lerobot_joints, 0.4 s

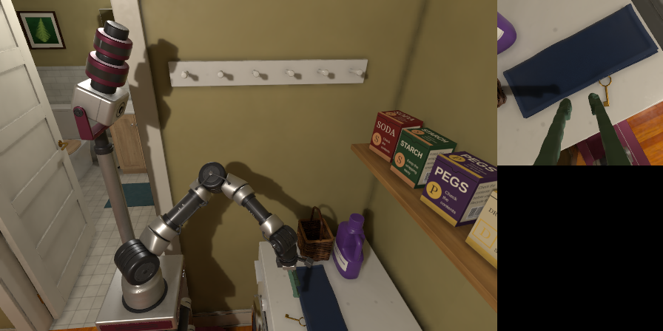R joints 141 -54 110 102 68 55 -39, 618 -48 98, 25 -5 -97, -27 -96 -2, 32. Torso joints 183. Camera 371 -710 1048, 8 86 -51, 100 -9 0
{"j1.pos": 140.5, "j2.pos": -54.3, "j3.pos": 109.9, "j4.pos": 102.4, "j5.pos": 68.2, "j6.pos": 55.0, "j7.pos": -39.3, "grip.pos": 33, "t1.pos": 182.5}

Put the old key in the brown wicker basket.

{"j1.pos": 148.3, "j2.pos": -58.7, "j3.pos": 113.1, "j4.pos": 102.6, "j5.pos": 70.1, "j6.pos": 55.0, "j7.pos": -41.6, "grip.pos": 33, "t1.pos": 182.5}
